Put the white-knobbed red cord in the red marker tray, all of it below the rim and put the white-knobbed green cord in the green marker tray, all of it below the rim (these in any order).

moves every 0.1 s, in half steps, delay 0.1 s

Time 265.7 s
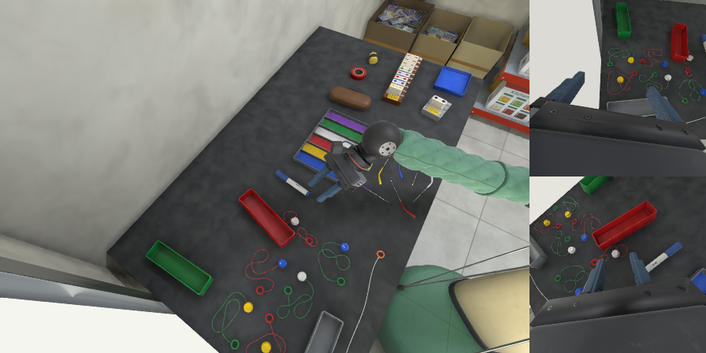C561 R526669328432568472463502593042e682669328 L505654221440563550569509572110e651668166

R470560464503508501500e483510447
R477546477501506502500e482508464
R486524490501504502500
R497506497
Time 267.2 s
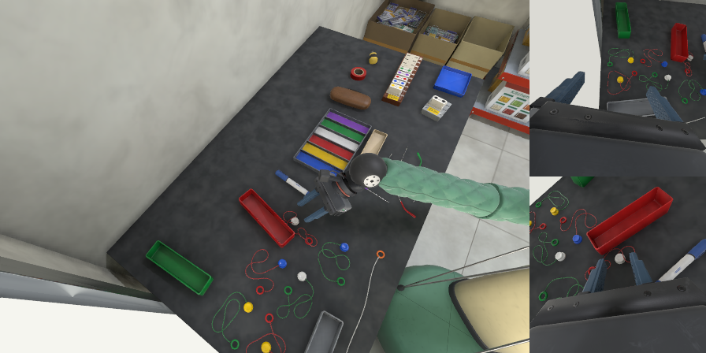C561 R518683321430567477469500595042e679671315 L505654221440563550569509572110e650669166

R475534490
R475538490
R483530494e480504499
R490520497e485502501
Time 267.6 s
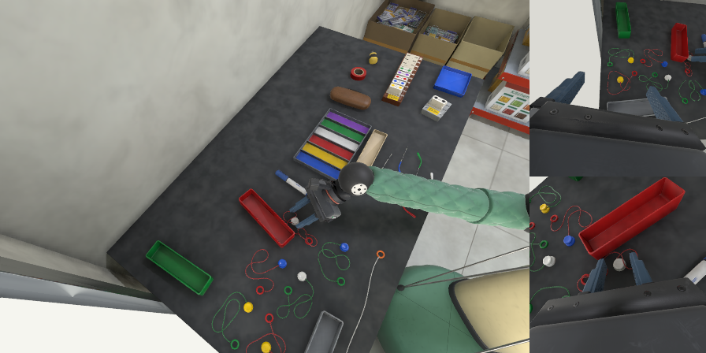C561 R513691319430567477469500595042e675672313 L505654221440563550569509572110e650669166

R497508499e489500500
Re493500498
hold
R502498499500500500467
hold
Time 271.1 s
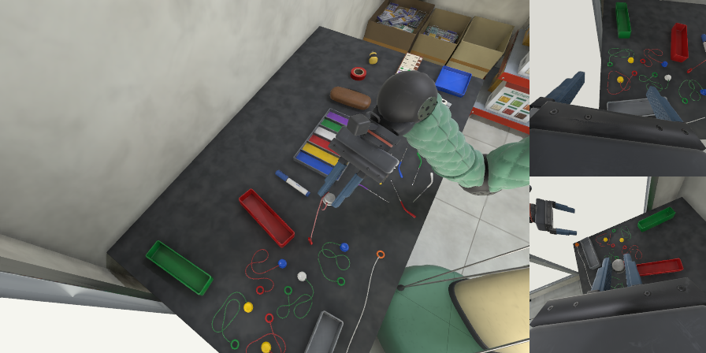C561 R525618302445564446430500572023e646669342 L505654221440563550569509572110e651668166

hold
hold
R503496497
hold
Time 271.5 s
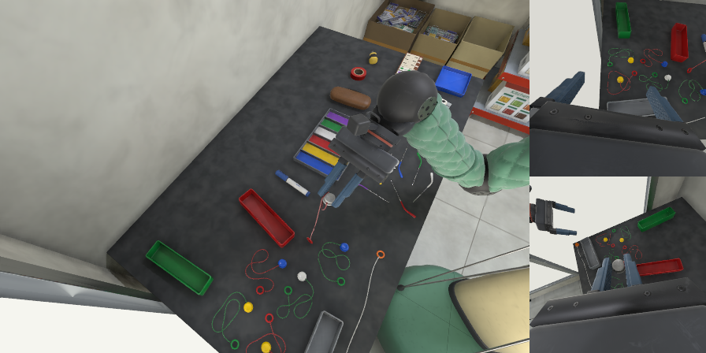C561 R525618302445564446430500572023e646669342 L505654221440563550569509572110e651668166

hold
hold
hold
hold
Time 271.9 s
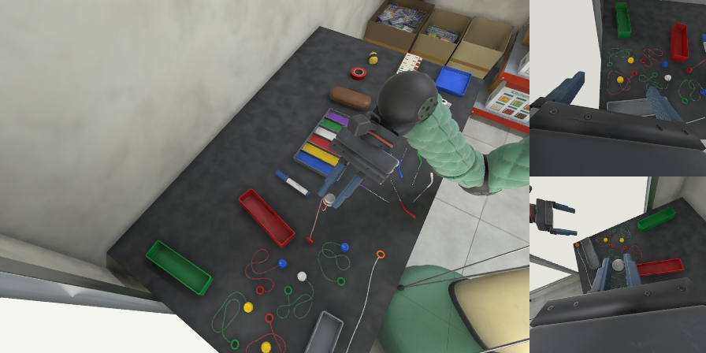C561 R525618302445564446430500572023e646669342 L505654221440563550569509572110e651668166

hold
hold
hold
hold
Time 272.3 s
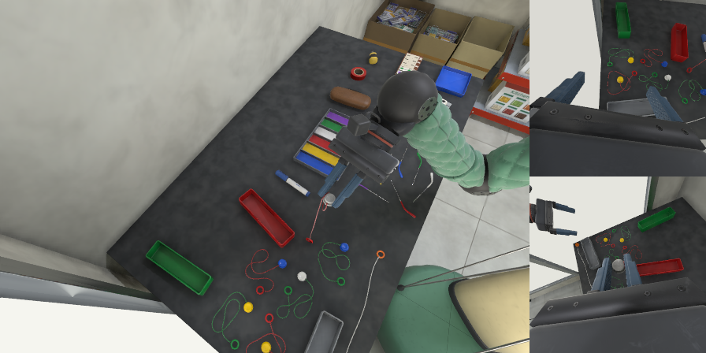C561 R525618302445564446430500572023e646669342 L505654221440563550569509572110e651668166

hold
hold
hold
hold
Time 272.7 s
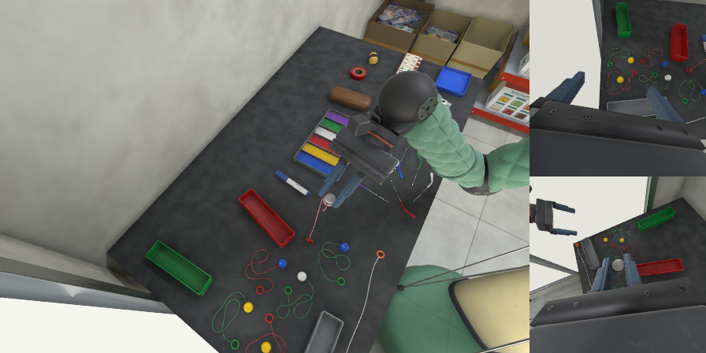C561 R525618302445564446430500572023e646669342 L505654221440563550569509572110e651668166

hold
hold
hold
hold
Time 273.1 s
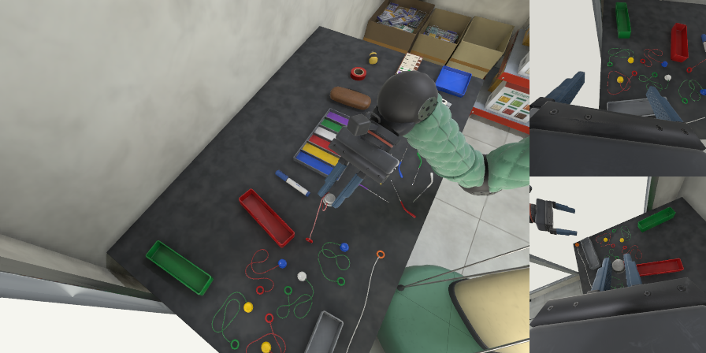C561 R525618302445564446430500572023e646669342 L505654221440563550569509572110e651668166

hold
hold
hold
hold
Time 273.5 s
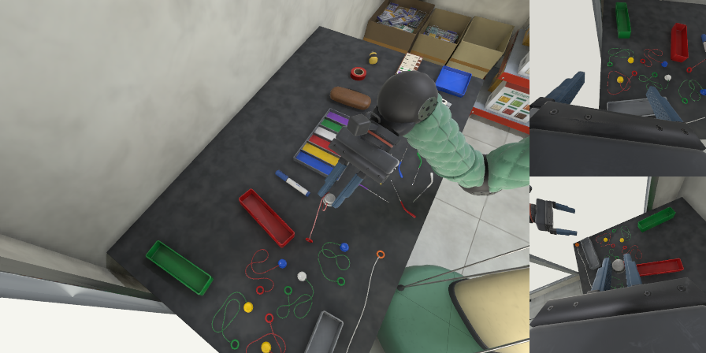C561 R525618302445564446430500572023e646669342 L505654221440563550569509572110e651668166

hold
hold
hold
hold
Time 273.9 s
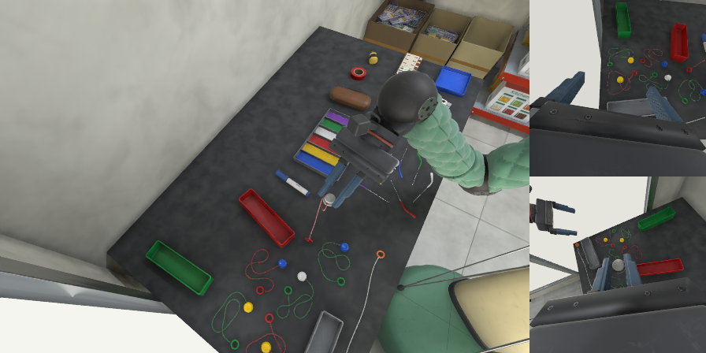C561 R525618302445564446430500572023e646669342 L505654221440563550569509572110e651668166

hold
hold
hold
hold
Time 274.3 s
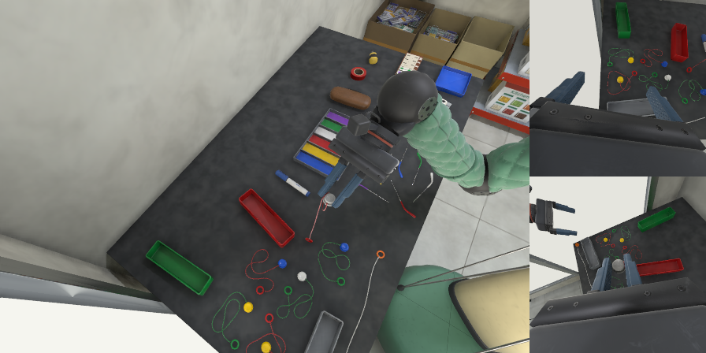C561 R525618302445564446430500572023e646669342 L505654221440563550569509572110e651668166

hold
hold
hold
hold
R498460501501502502500
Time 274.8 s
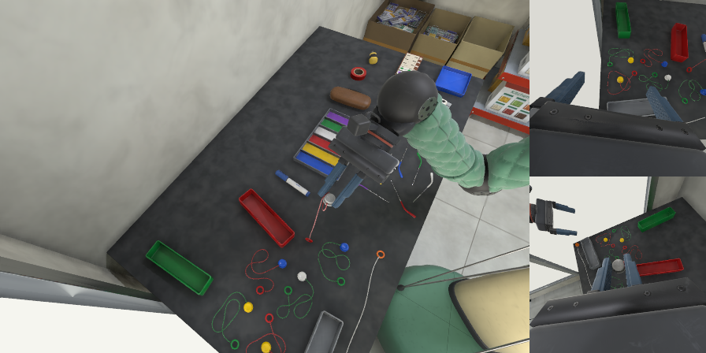C561 R525618302445564446430500572023e646669342 L505654221440563550569509572110e651668166

R492424503503504503500
R483418506507508506500
R476432509507510508500
R472448510510514509500
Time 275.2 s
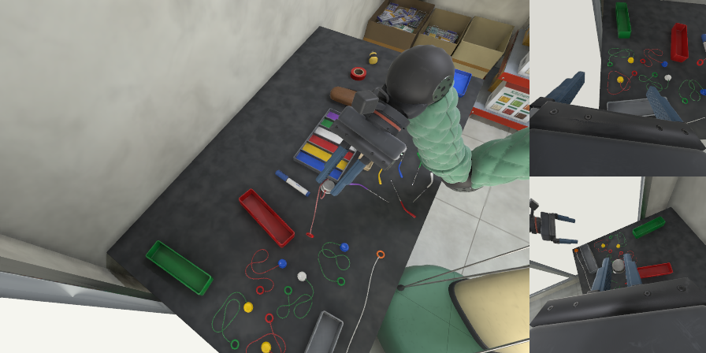C561 R522604303440564451434496575023e634667344 L505654221440563550569509572110e651668166

R468460512512516509500e448484515
R466474512512518510500e461486514
R464488513514518510500e472492506
R462504514514516510500e482506475
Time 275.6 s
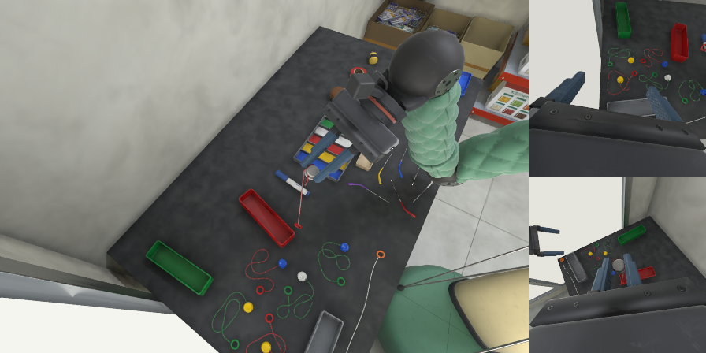C561 R514598306431563464444485581023e623664348 L505654221440563550569509572110e651668166

R462516514514516508500e491516441
R466530512513518506500e502524412
R468542512512518504500e511528390
R474558510508516504500e527530377
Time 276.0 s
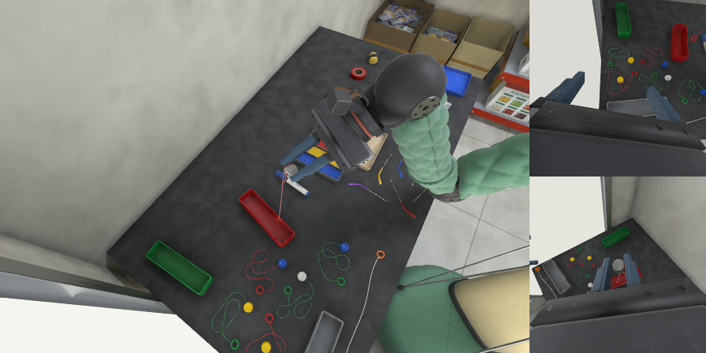C561 R505603310424562479455474586023e621667337 L505654221440563550569509572110e651668166

R481570507505514502500e543526380
R491580505e556518422
R496588506502504499500e566512465
R493586511e559508491
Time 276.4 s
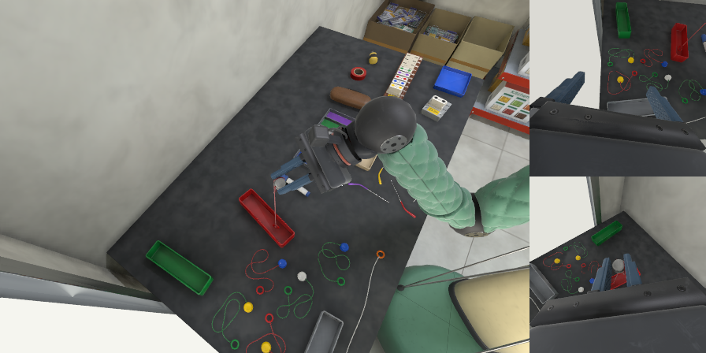C561 R501620311423562487462471588023e631673314 L505654220440563550569509572110e651669166

R488576515e540504500
R483570517501498497500e524502506 L502498499
R483560517502498495500e507500512
R482554520504498492500e494498517
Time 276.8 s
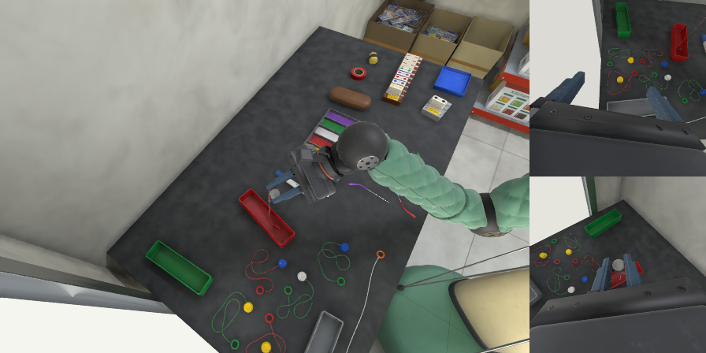C561 R497637315424564488462471588023e642674314 L505653221440563550569509572110e651668166

R480556522507498489500e486498520
R479554523506498487500e480496522
R479556523506496487500e479496523
R479554523505496490500e479496523
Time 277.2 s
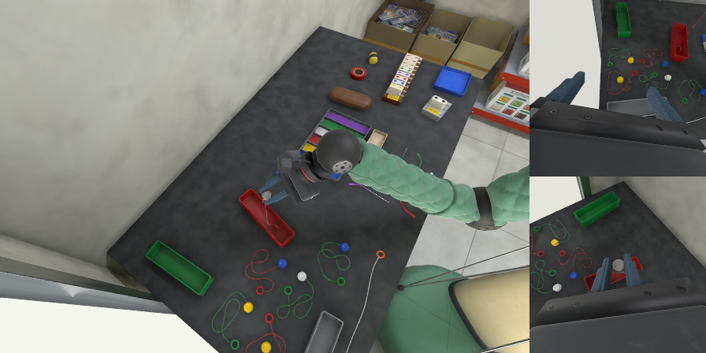C561 R491652320431571489457471585023e640673320 L505654221440563550569509572110e651668166

R479554523505498490500e477496523
R480554522506496487500
R483554519506496487500
R485554518504496488500
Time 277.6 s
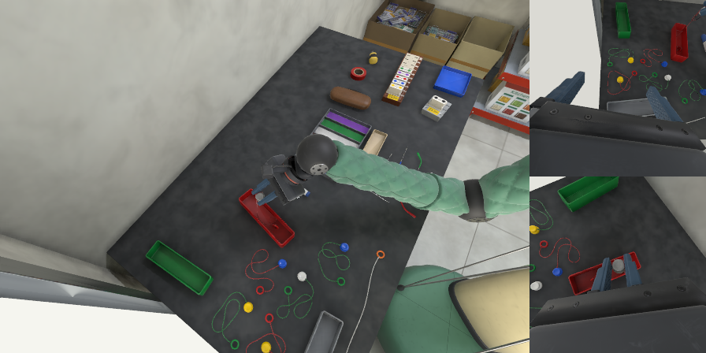C561 R487663325437577490452471583023e637673324 L505654221440563550569509572110e651669166

R488556515504496488500
R491552512505496490500e482494515
R494550507505498490500e482494515
R498548505504498488500
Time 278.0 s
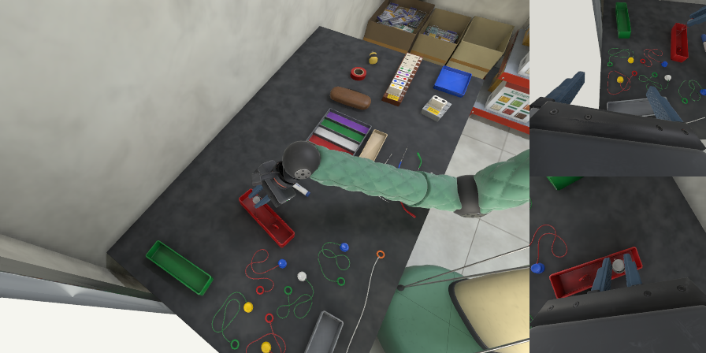C561 R484676328444583491447473581023e634672327 L505654221440563550569509572110e651669166

R501542502505496490500
R502536499504496494500
R503530497503498497500
R504524499
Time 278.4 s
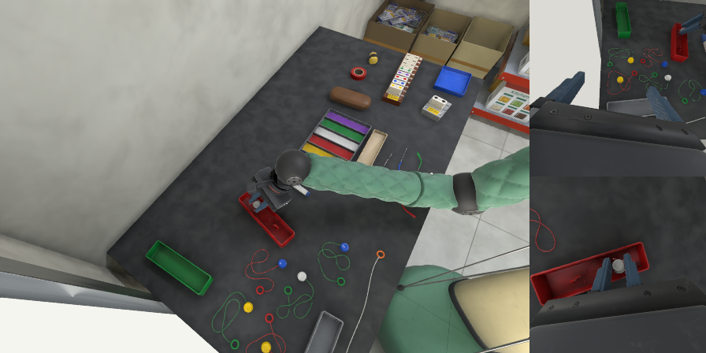C561 R483686329450586492444474579023e633671329 L505654221440563550569509572110e651669166

R502520499
R502514499e494498502
R502508499
R502502499
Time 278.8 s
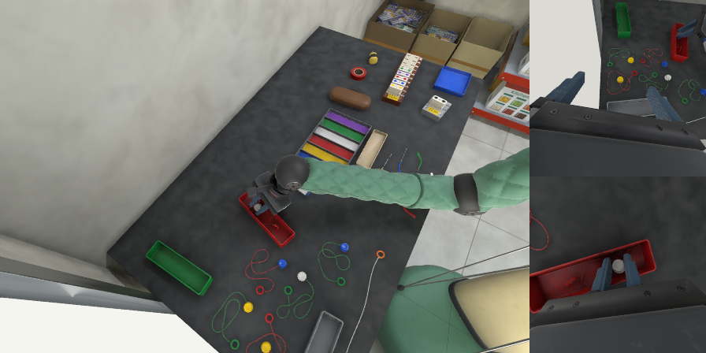C561 R483691329450586493444474579023e634671329 L505654221440563550569509572110e651668166

hold
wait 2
R504496499500500500511
hold
R502496499
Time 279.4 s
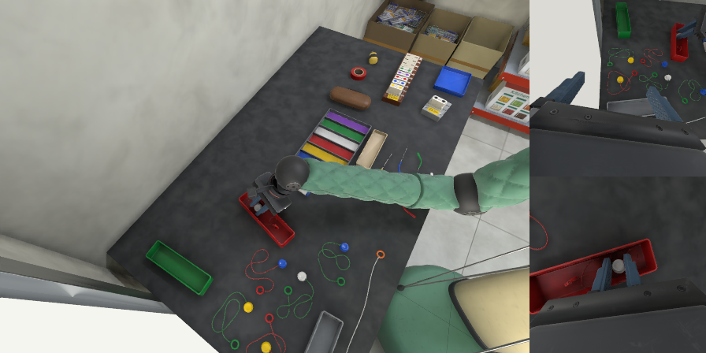C561 R483691329450586492444474579023e634671328 L505654221440563550569509572110e651668166

hold
hold
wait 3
R506484500
R509468501
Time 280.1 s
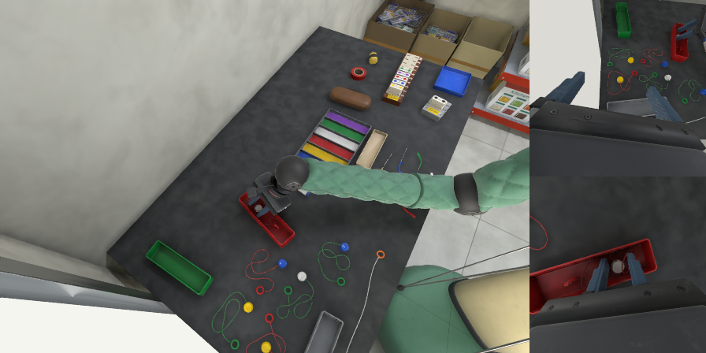C561 R483691329450586492444474579034e634671328 L505654221440563550569509572110e651668166

R513450501
R518436498498500501500e492498507
R527432486494502502500e497500499
R534434471489504504503e508504482
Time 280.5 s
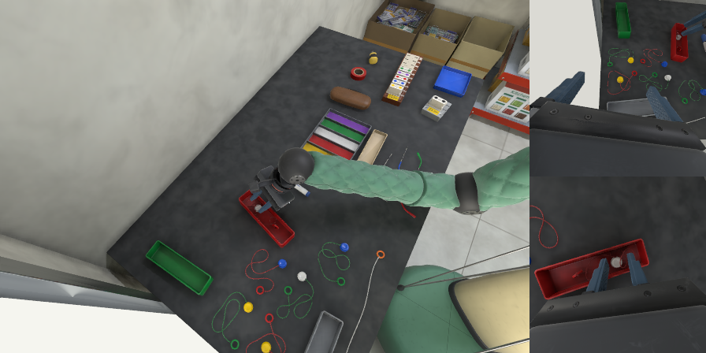C561 R486682329450586492444475579034e634671329 L505654221440563550569509572110e651669166

R550448450485504506500e529510464
R564464436484504508505e552512449
R571476427484504508500e567512439
R572488424484504508500e571508438
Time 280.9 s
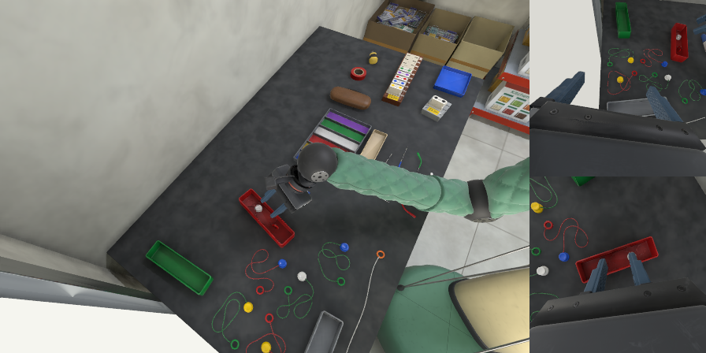C561 R496671319446583485447481583039e642673322 L505654221440563550569509572110e651669166

R572500423481504507500e578506435
R565504427483504506500e574502441
R538502454491502505500e545498483
R513500484e513498529
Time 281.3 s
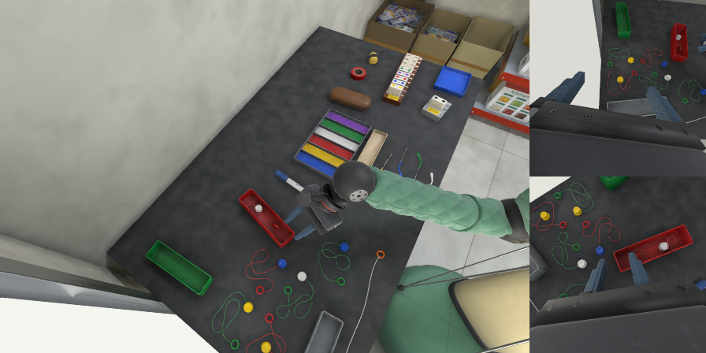C561 R511670303441577477451489586039e660674309 L505653221440563550569509572110e651669166

Re496498553
Re495496555
R510500492496500501503e504496539
R534510458491502503500e539496490
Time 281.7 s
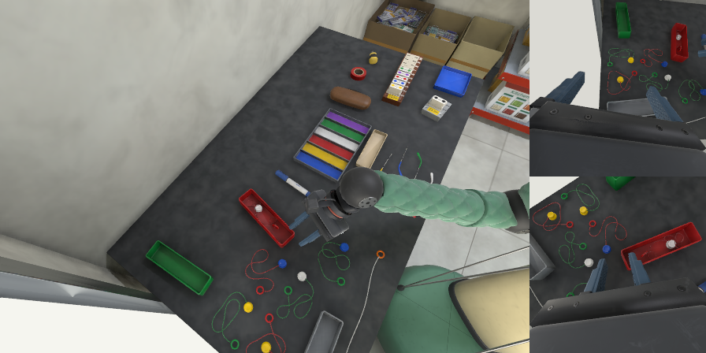C561 R512671301440577476451489587039e663674318 L505654221440563550569509572110e651669166

R551522430486504507500e567496450
R548534423484504508500e570494436
R533542433486504507500e554492444
R509540454489502506500
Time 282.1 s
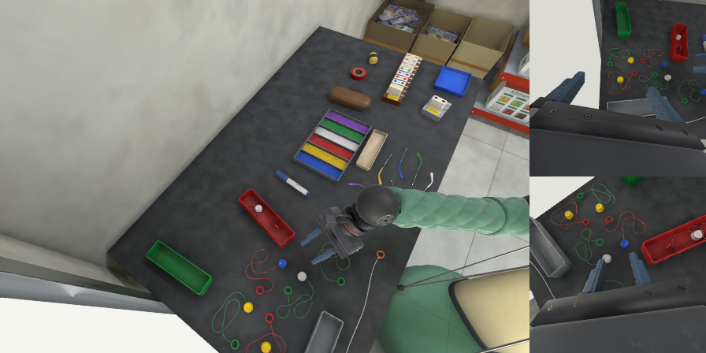C561 R521676288437571470454496589042e677672310 L505653220440563550569509572110e651669166

R494530477492502503500
R495516491
R499502498498500501500
R503496501
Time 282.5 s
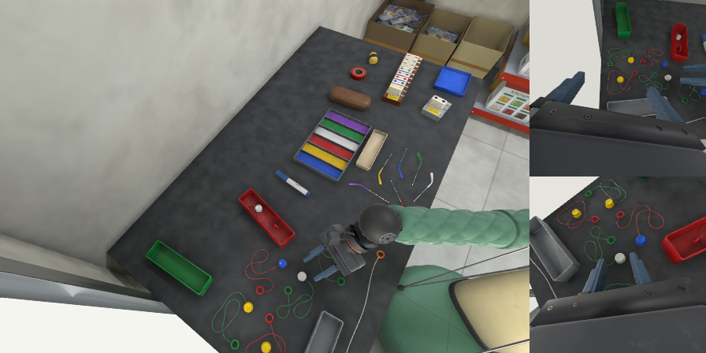C561 R521683282434568468455500589042e681672305 L505654220440563550569509572110e650668166

hold
hold
R492510495
R479526489
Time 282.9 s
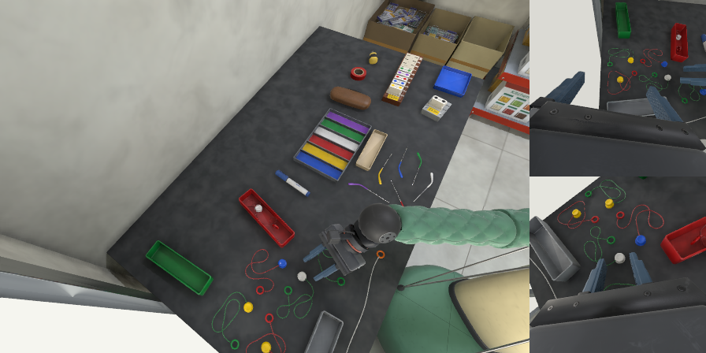C561 R521683282434568467455500589042e680672304 L505653220440563550569509572110e651668166

R474534486
R476536487e475506496
R486530492
R494518496
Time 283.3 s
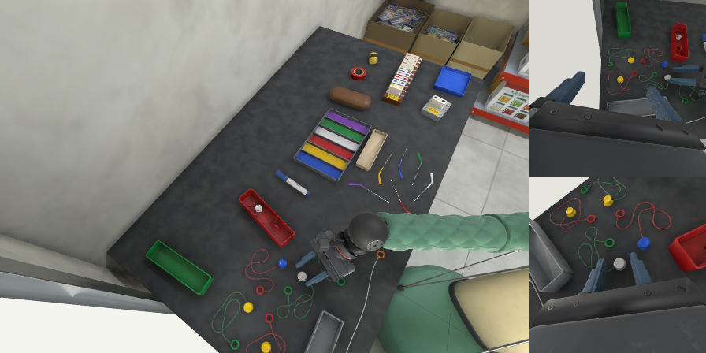C561 R516690279434568467455500589042e677672303 L505654220440563550569509572110e651668166

R497506497
hold
R502498499
R502498499500500500467
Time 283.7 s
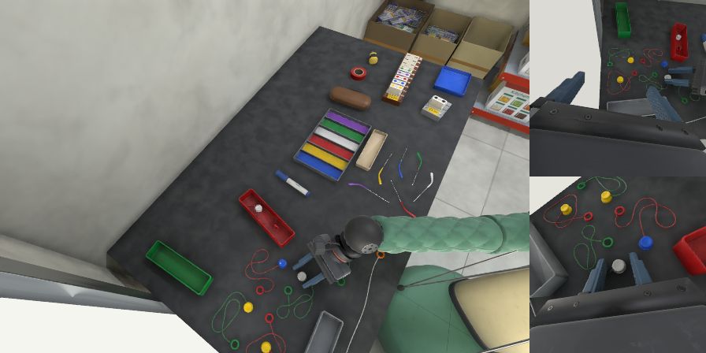C561 R515693279434568467455500589042e676673303 L505654221440563550569509572110e651669166

hold
hold
hold
hold
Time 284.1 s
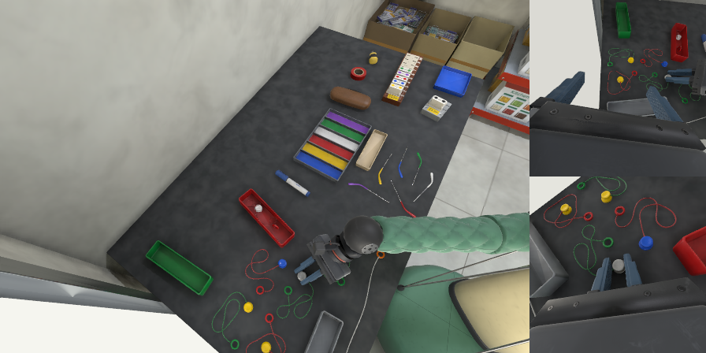C561 R515693279434568467455500589023e676673303 L505654220440563550569509572110e651669166

hold
R502470499500498500500
R499438498500496500500
R497416497499494503500e471504466
R493402494499492503500e460504461
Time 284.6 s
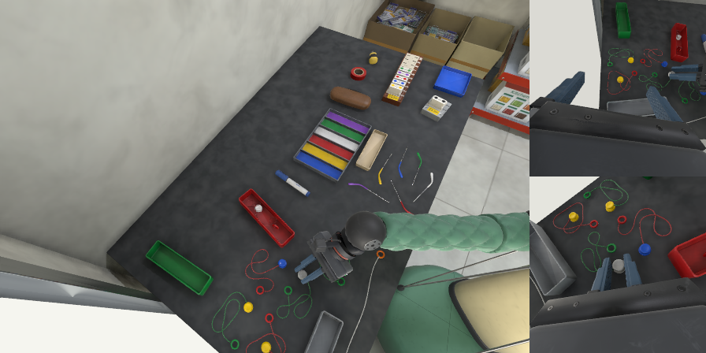C561 R514685278435568466453500588023e674673303 L505654221440563550569509572110e651669166

R491396493499492503500e448506487
R489396493498492501500e441506507
R489398493498492501500e433506510
R486396492499490503500e427506510
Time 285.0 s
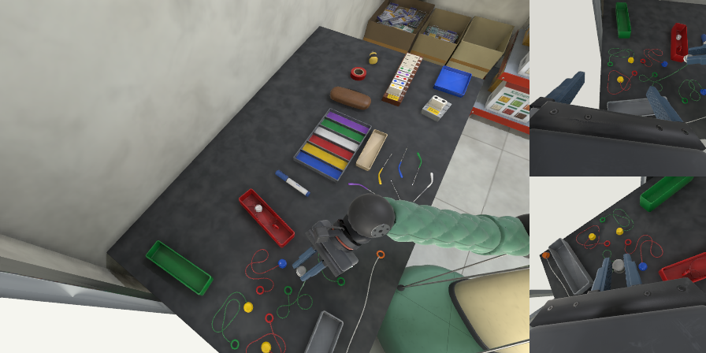C561 R512662277436566461448500586023e665674299 L505654220440563550569509572110e651668166

R486396492499490503500e420504508
R486394490498492501500e413500506
R486396490498492501500e409496472
R486396490499492503500e405492445
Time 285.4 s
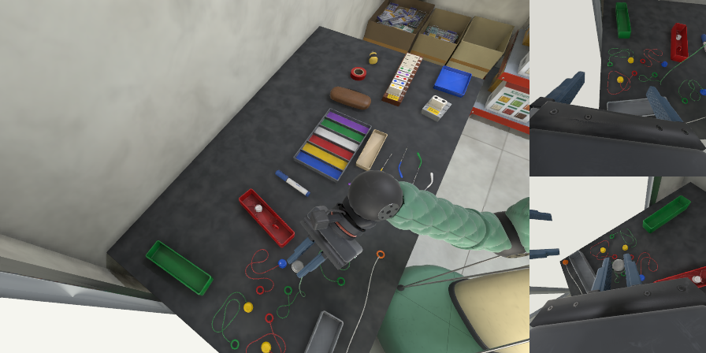C561 R508640275438565456443500582023e649675301 L505654221440563550569509572110e651668166

R488398490501492502500e403490463
R488396491501492502500e398486489
R489396493498492501500e393482499
R489398493498492501500e393476499
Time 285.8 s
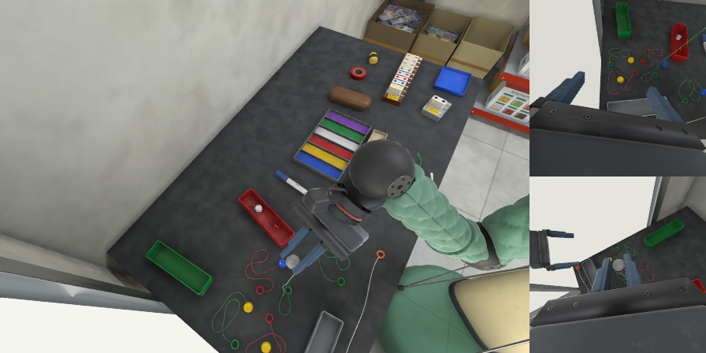C561 R505615273440564452437500578023e624671294 L505654220440563550569509572110e651669166

R491398493499492503500e394472496
R493404494499492503500e401468496
R496416495498494501500e414468498
R499428496500494500500e426474519
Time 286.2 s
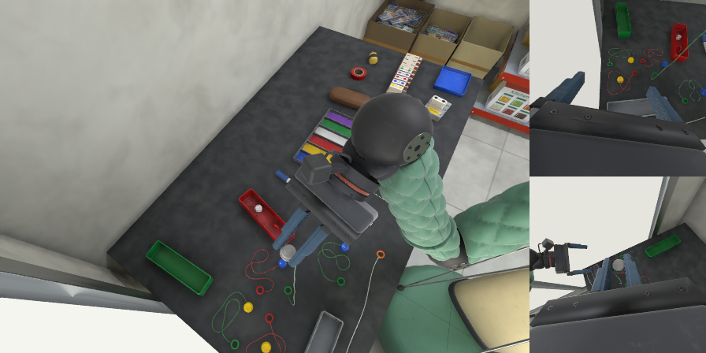C561 R503597272442563448433500575023e607667293 L505654221440563550569509572110e651669166

R501446497e445482524
R502466499501498502500
R504484499
R504492499
